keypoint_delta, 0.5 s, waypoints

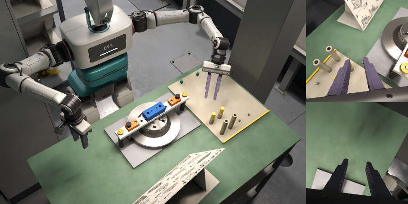R -266 1200 706, 0 100 0, -77 0 64, 45. L 326 1236 996, -13 76 -63, -98 -1 20, 32. Base. Camera 1414, 3 79 61, 100 -3 0

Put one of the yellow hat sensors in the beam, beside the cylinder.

R500499500 L575547495502500499503500500 B500500500
